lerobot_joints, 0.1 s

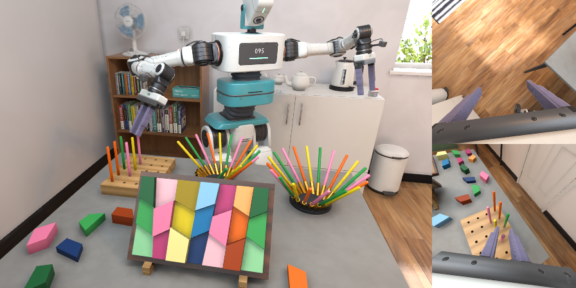R joints 110 125 -113 137 -138 90 -97, 244 -595 182, 19 -55 -82, -94 -33 1, 28. L joints 105 91 -85 119 -92 97 -133, 387 451 291, 24 9 -97, 34 -94 0, 128. Torso joints 378. Base. Camera 1362 -763 598, -84 38 -39, 41 91 1
{"right_j1.pos": 110.0, "right_j2.pos": 125.2, "right_j3.pos": -113.3, "right_j4.pos": 136.6, "right_j5.pos": -137.7, "right_j6.pos": 89.8, "right_j7.pos": -97.3, "right_grip.pos": 22, "left_j1.pos": 105.1, "left_j2.pos": 90.6, "left_j3.pos": -85.3, "left_j4.pos": 118.6, "left_j5.pos": -91.8, "left_j6.pos": 97.4, "left_j7.pos": -132.9, "left_grip.pos": 100, "t1.pos": 377.5, "forward.pos": 0.0, "left.pos": 0.0, "turn_left.pos": 0.0}

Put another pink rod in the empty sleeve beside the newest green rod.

{"right_j1.pos": 109.9, "right_j2.pos": 125.3, "right_j3.pos": -119.7, "right_j4.pos": 135.3, "right_j5.pos": -142.5, "right_j6.pos": 85.6, "right_j7.pos": -94.7, "right_grip.pos": 22, "left_j1.pos": 105.1, "left_j2.pos": 90.6, "left_j3.pos": -85.3, "left_j4.pos": 118.5, "left_j5.pos": -91.8, "left_j6.pos": 97.4, "left_j7.pos": -133.0, "left_grip.pos": 100, "t1.pos": 377.4, "forward.pos": -0.2, "left.pos": 0.0, "turn_left.pos": 0.0}
